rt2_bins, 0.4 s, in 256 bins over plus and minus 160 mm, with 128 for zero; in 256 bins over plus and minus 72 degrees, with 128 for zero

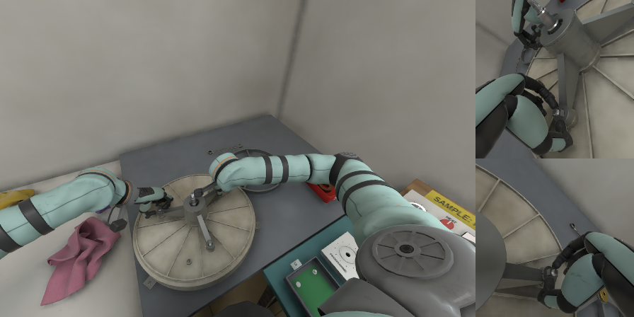R 475 -191 67, -1 -1 -100, 98 -20 -1, 8, tips 14 24 90, 15 53 92, 5 37 56. L 478 -7 66, 0 1 -100, -29 96 1, 10, tips 14 -22 90, 17 -52 92, 6 -37 58. Base. Head -30 38. Camera 117 -43 562, 62 -39 -68, -49 -87 5

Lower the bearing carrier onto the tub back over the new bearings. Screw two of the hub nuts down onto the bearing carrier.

0 129 129 127 129 129 214 220 128 128 128 128 130 128 128 128 132 127 129 128 128 128 213 219 129 127 128 127 127 128 128 128 131 128 128 128 128 128
